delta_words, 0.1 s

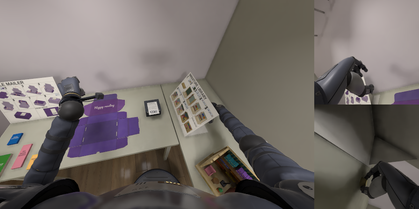R 373 707 569, 30 64 71, -92 0 40, 9, tips 15 28 124, 16 60 126, 6 44 67, -10 41 60, -21 40 54. L -397 373 405, -35 70 62, 35 71 -61, 28, tips 14 -18 124, 15 -76 126, 6 -44 74, -10 -40 66, -21 -39 60. Base. Head 0 52. Camera 723, 0 79 61, 100 0 0

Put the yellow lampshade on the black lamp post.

R right 1 up 10 tipaway 0 close 9t501507499i501494498m500500500r500500501l500500500 L right 0 close 1t500500500i500500500m500500500r500500500l500500500 B500500500
